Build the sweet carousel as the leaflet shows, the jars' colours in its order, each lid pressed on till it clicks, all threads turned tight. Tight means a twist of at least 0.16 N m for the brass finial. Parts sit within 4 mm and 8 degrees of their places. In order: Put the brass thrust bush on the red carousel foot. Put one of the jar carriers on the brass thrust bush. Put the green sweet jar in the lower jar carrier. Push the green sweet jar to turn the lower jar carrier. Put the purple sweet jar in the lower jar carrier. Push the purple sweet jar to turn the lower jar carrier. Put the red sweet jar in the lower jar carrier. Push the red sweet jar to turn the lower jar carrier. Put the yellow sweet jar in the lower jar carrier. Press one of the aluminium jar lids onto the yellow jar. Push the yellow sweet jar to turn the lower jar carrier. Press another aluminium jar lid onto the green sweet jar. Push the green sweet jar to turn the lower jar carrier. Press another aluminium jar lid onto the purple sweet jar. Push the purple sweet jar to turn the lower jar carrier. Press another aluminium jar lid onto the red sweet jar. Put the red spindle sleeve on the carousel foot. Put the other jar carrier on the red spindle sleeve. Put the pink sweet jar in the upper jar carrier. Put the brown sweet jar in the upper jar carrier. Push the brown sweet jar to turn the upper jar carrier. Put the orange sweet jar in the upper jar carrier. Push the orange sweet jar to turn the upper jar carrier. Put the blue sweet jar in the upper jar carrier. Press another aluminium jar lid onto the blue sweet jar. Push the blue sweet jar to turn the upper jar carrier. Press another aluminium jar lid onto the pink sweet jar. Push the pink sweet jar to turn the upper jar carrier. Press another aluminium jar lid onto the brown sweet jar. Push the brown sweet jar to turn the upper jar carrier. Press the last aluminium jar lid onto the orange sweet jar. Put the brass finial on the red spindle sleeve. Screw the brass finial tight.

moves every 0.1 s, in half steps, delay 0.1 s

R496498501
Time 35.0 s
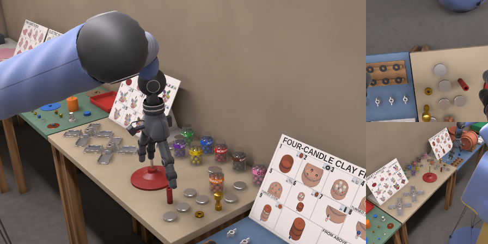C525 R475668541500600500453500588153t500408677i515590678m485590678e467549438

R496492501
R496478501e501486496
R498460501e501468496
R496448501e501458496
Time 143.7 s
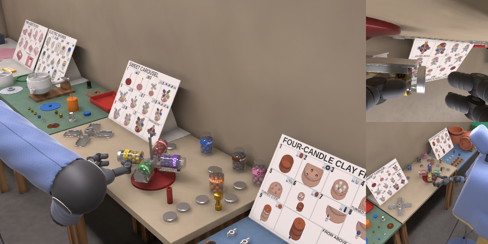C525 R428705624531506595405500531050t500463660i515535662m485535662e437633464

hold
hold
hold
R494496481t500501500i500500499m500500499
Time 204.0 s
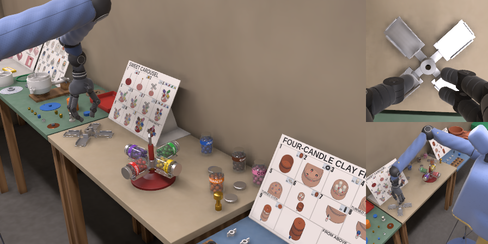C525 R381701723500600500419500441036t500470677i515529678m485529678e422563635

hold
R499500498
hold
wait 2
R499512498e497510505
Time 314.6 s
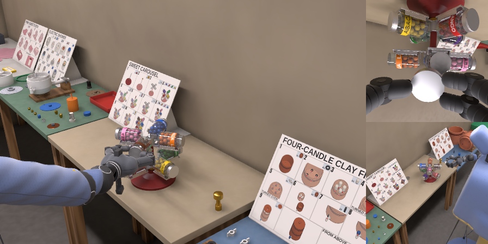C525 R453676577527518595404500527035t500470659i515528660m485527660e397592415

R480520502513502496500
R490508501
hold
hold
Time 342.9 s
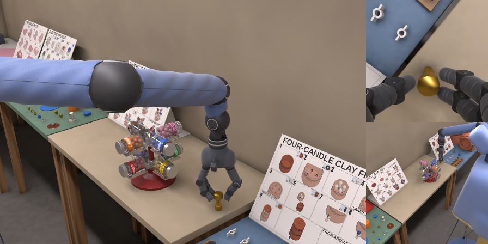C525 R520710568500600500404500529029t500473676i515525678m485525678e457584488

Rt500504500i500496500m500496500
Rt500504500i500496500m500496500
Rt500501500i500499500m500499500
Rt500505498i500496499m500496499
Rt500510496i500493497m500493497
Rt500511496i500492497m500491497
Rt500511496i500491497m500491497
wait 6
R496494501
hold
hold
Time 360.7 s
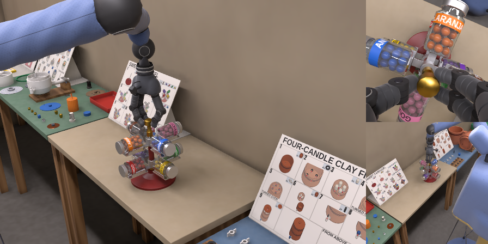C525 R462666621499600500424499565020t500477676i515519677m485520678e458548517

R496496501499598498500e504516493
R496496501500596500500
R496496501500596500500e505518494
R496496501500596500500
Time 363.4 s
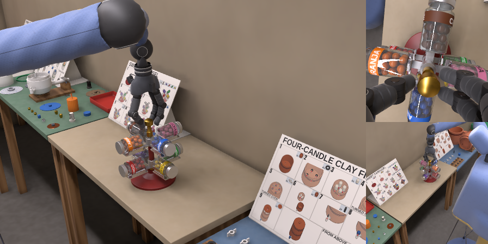C525 R462666621500600501565499576032t500472676i515526678m485527678e460554515

R499496498500404500500e497490503
R500496500500406500500
R499496502500406500500e497486505
R498498501500404500500
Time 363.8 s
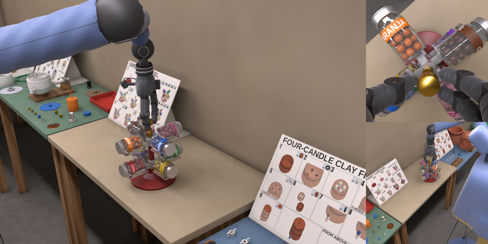C525 R462666620499600501501499600033t500471676i515527678m485527678e459552515

R498496501499402498500
R498498501499402498500e496486507
R499498502500402500500
R499496502500400500500
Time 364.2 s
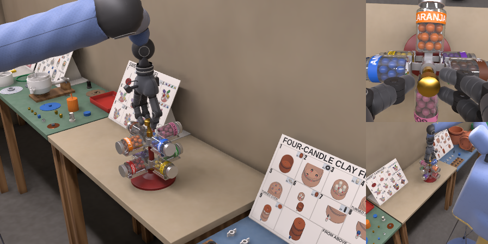C525 R462666620499600500435499576033t500471676i515527678m485527678e458548517

R499496502500400500500e497484509
R497496503500400500500
R497496503500400500500
R497496503499400498500e497484509
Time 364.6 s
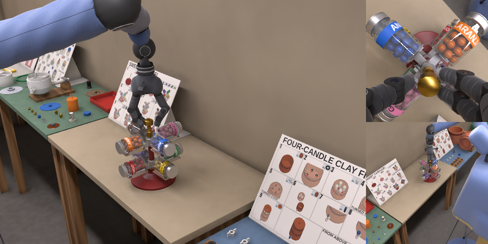C525 R463666621499600500401499513033t500471676i515527678m485527678e457544519

R497496503499402498500
R495496504500402500500e495482510
R496498501500400500500
R496496501500400500500e494482508
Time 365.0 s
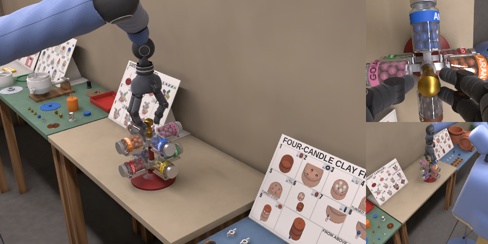C525 R462666622499600499418499443033t500471676i515527678m485527678e456540521

R494496502500400500500
R494496502500400500500
R494498500500400500500e494484508
R496498499500400500500
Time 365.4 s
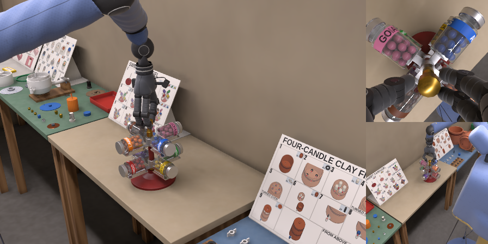C525 R462666622500600499478499403033t500471676i515527678m485527678e455536523

R496496499500400500500
R496496499500402500500e493482506
R496496499500402500500
R496496499500400500500
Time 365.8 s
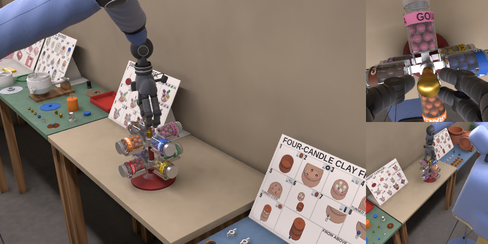C525 R462666621500600499549499413033t500471676i515527678m485527678e453532524

R496496499500400500500e491482505
R498496499500404500500
R496496499500434500500
R496498499500472500500
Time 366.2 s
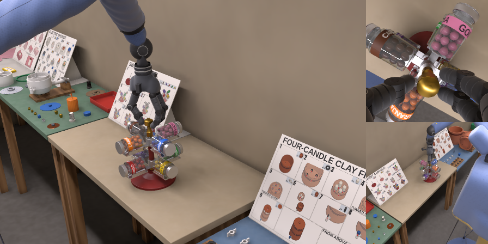C525 R462666621501600500594499467033t500471676i515527678m485527678e451527525

R496498501
Rt500502500i500498500m500497500
Rt500504500i500496500m500495500
Rt500504500i500496500m500495500e508518491
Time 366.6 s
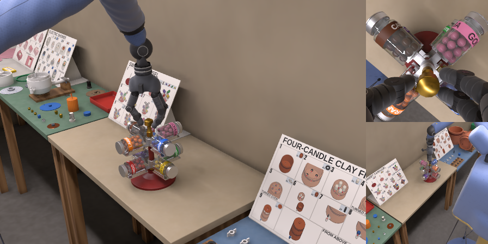C525 R461666621501600500598499479032t500472676i515526678m485526678e451526525

Rt500504500i500496500m500495500
Rt500504500i500496500m500499500
Rt500499500i500496500
Rt500502499i500499500m500497499
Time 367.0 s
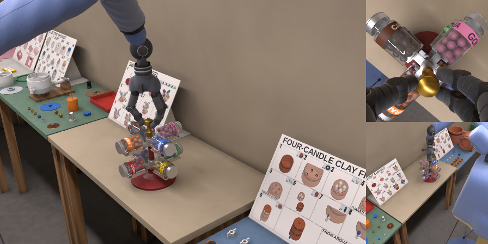C525 R461666621501600500598499479025t500475677i515522678m485523679e452528525

Rt500512496i500492497m500489497
Rt500518493i500488495m500485495
hold
Rt500517494i500488496m500486495
Rt500517494m500485495
R498496501500502500500i500487496
R498496501500532500500t500518493
R499498502500572500500i500487495m500484494
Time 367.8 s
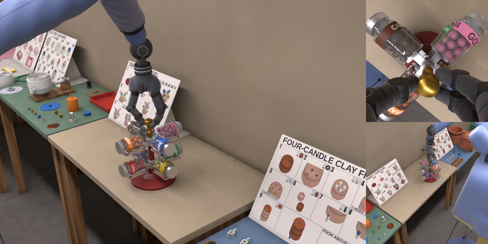C525 R461666621501600500597499476021t500477676i515520677m485521678e452528525

R499498502500594500500t500520492i500486495m500483494
R499498502499600498500t500522491i500484494m500481493e511524495
R499498502499600498500t500523490
R499498502499600498500i500484494e510522497
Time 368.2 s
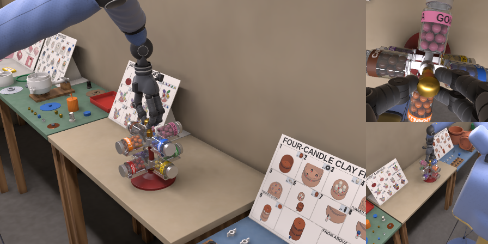C525 R462666621501600499560499420020t500477676i515520677m485520678e454533523

R499498502502600499500
R498496501502600499500e508522491
R498496501500600500500
R498498501500600500500
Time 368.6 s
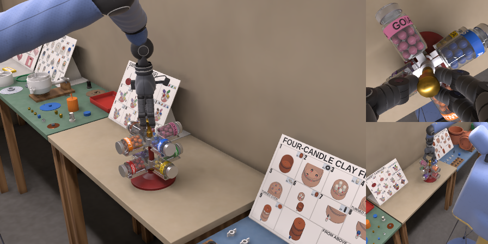C525 R462666621500600499491499400020t500478676i515520677m485521678e455537522

R498496501500600500500e508524491
R498498501500598500500
R498498501499598498500
R498496501499600498500e507522494
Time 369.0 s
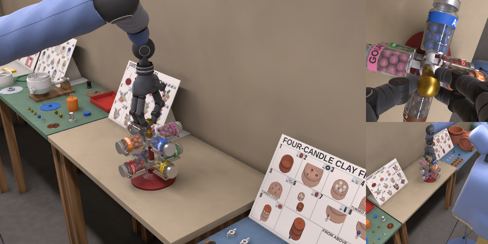C525 R462666621499600499427499432020t500478676i515520677m485521678e457541521

R498498501500600500500
R498498499500600500500e505520488
R498496499499600498500
R498498499499600498500
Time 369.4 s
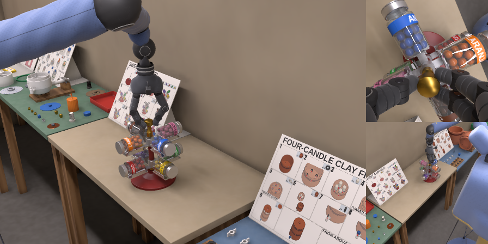C525 R463666621499600499400499498020t500478676i515520677m485521678e458545519

R496498501500600500500e506522486
R496498501500600500500
R496498501499600498500e505520490
R496498501499600498500
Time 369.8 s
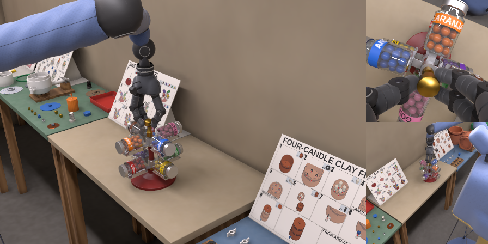C525 R462666621499600500425499566020t500478676i515520677m485520678e459549517

R496498499500598500500e503516489
R496498501500596500500
R496498501500596500500
R496498501499596498500e503514497
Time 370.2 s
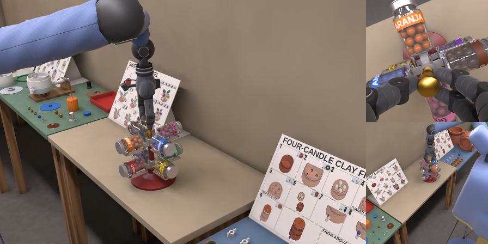C525 R462666620499600501487499599020t500478676i515520677m485520678e459552516

R496498501499594498500
R496498501500594500500
R496498501500596500500e503516497
R496498501500596500500
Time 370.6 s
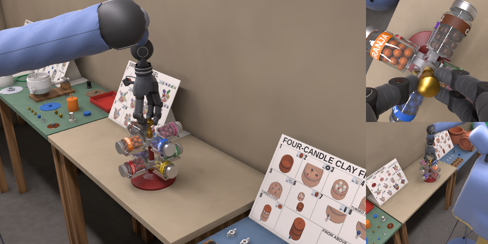C525 R462666620500600501554499584020t500478676i515520677m485520678e460555515

R497498503500596500500
R496498501500570500500e502510499
R496498501500534500500
hold
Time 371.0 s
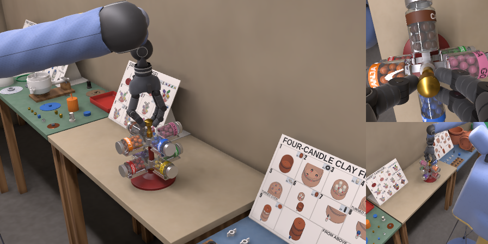C525 R462666621500600501591499542020t500478676i515520677m485520678e461558515

hold
Rt500521491m500482493
Rt500510496i500492497m500491497
Rt500499500i500500501m500500501
Rt500498500i500502500m500502500
Rt500498500i500503500m500503500
Rt500497500i500504500m500504500
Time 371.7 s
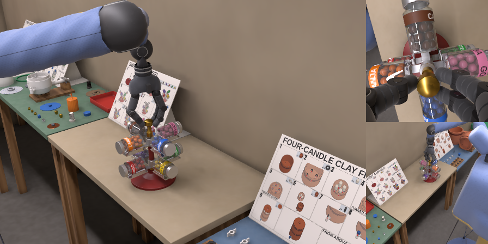C525 R462666621500600501591499540024t500475676i515521678m485522679e460557515

Ri500503500m500503500
Rt500499500
Ri500502500m500502500
R498496501499476498500t500499500i500502500
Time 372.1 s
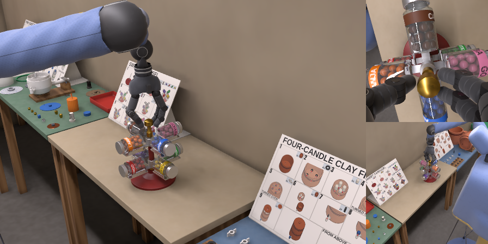C525 R461666621500600501591500540030t500473676i515525678m485526678e461557515

R498496501500438500500i500502500
R498496499500412500500e498494494
R498496499500404500500
R498496501500406500500e498490501
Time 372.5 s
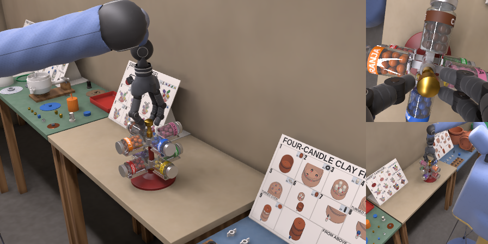C525 R462666620500600501563499578033t500472676i515527678m485527679e460556515

R500498500500406500500
R500498500500404500500e498490499
R500498500500404500500
R498496501500404500500e497488505
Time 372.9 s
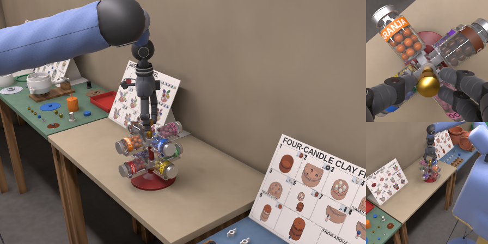C525 R462666620499600501498499600033t500472676i515527678m485527679e460554515

R499496502500404500500
R499496502499404498500e498486507
R499496502499402498500
R499496502500400500500e497486509
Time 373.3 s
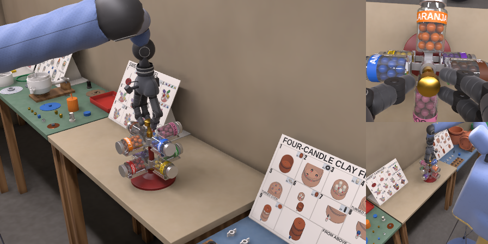C525 R463666621499600500433499575033t500472676i515527678m485527679e459551516

R498498501500400500500
R497496503500400500500
R496496501500400500500e497484509
R497498503500402500500
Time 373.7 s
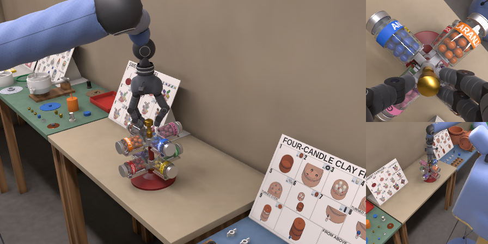C525 R463666621499600500401499510033t500472676i515527678m485527679e458547518

R497496503500402500500
R497498503499400498500e497484509
R497496503499400498500
R494496502500400500500e494482508
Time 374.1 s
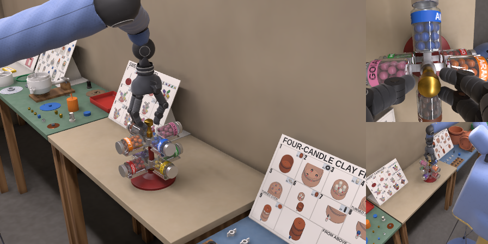C525 R463666621500600499425499434033t500472676i515527678m485527679e457542521

R494496502500402500500
R496496499500402500500
R494496502500400500500e495484506
R494498502500400500500
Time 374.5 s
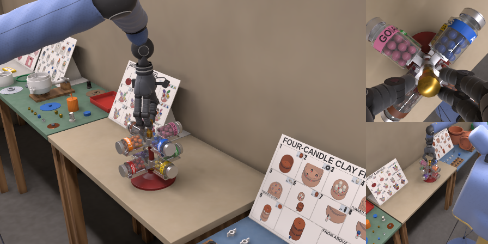C525 R462666622500600499489499401033t500472676i515527678m485527679e456538522

R496496499500400500500e493482506
R496496499500400500500
R496496499500402500500e493482504
R496498499500402500500
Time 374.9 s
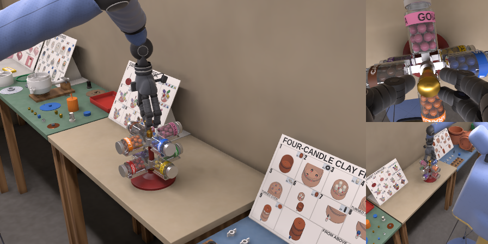C525 R462666622501600499551499414033t500472676i515527678m485527679e454534523

R496496499500400500500
R495498497500400500500e493484504
R496496499500418500500
R496496501500458500500
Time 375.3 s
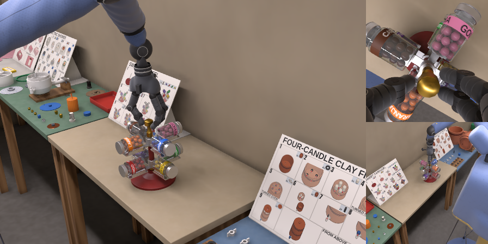C525 R461666621501600500595499468033t500472676i515527678m485527679e453530524

R496498501500488500500
R498498499
Rt500504500i500495500m500494499
Re507516494
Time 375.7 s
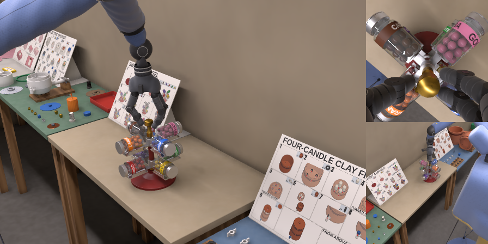C525 R461666621501600500598499479031t500473676i515526678m485526678e452529524

Rt500504500
Rt500504500i500495500m500495500
Rt500502500i500498500m500498500
Rt500511496i500492497m500492497
Rt500519492i500486494m500485494
Rt500523490i500483493m500482493
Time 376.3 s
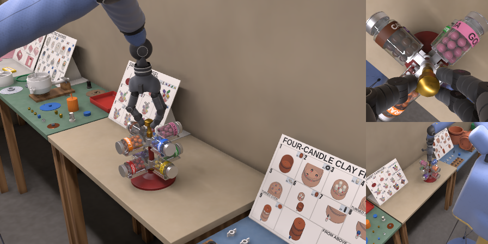C525 R461666621501600500598499479022t500477676i515521678m485521678e453530524

Re507516496
Ri500483494e510524491
R498496501500518500500t500522491
R499496502500558500500
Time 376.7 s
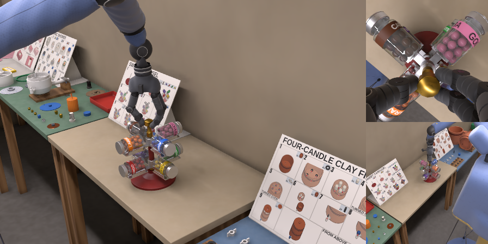C525 R461666621501600500598499479020t500478676i515520677m485520677e453532523

R497496503500588500500
R499496502500598500500
R499496502500600500500e508524500
R499496502499600498500
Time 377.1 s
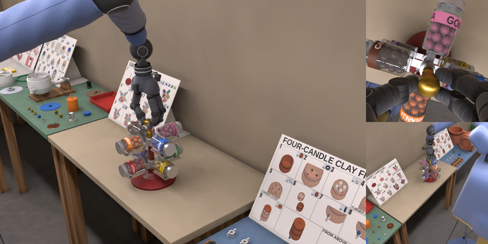C525 R462666621500600500573499432020t500478676i515520677m485520677e455537522

R499496502499600498500
R501496502502600499500e507522494
R501496502502600499500
R500496500500598500500
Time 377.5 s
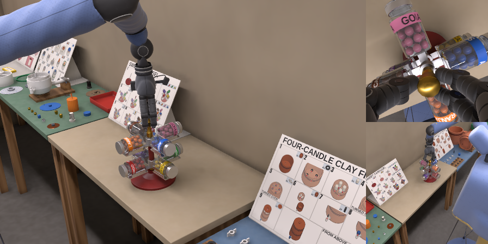C525 R462666622500600499508499400020t500478676i515520677m485520677e457541521

R500496500500594500500e502508501
R500496500500592500500
R498496501499594498500e503510497
R498496501499598498500
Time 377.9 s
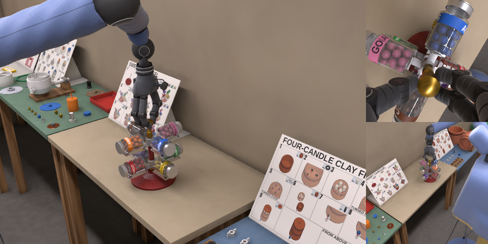C525 R462666621499600499442499419020t500478676i515520677m485520677e457543520

R498496499500600500500e505520490
R498496499500600500500
R498498499499600498500e505520490
R498496499499600498500
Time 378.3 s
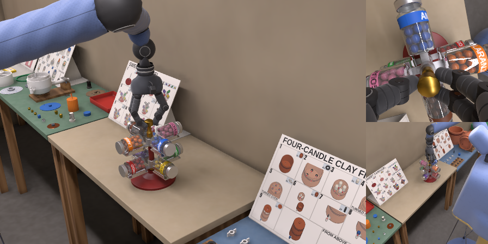C525 R463666621499600499402499478020t500478676i515520677m485520677e458546519

R498496499500600500500e505520488
R496498499500600500500
R496498499499600498500e504518493
R496496499499600498500
